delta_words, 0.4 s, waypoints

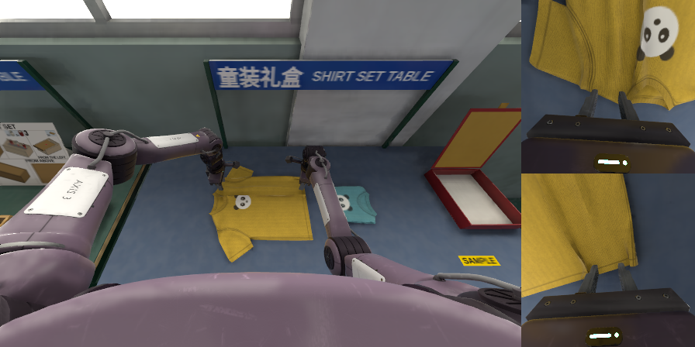R 197 702 438, -2 100 -1, 25 2 97, 36. L -185 702 437, 0 100 0, -6 0 -100, 38. Base. Head 0 54. Camera 741, 0 82 58, 100 0 0

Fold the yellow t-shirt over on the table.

R right 1 down 5 near 1 tipnear 2 cw 25 tipleft 2 L left 7 down 3 near 3 cw 6
